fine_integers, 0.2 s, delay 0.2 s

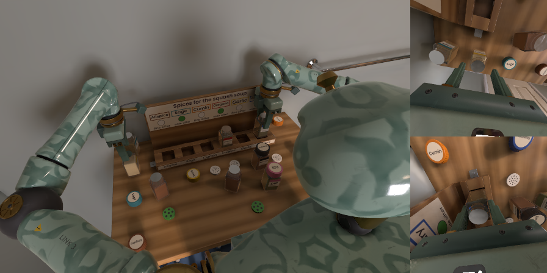R 584 -162 101, 0 1 -100, -100 1 0, 43. L 570 337 121, 0 0 -100, -100 2 0, 58. Base. Camera 60 209 609, 70 -19 -69, -28 -96 -2
58439,-16194,10061,-22099,22239,79,4346,56980,33710,12121,-22034,22382,-31,5842,0,0,0

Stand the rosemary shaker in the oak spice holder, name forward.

58413,-16177,7867,-22094,22232,52,3559,56958,33726,12130,-22039,22379,-36,5842,5,-2,0
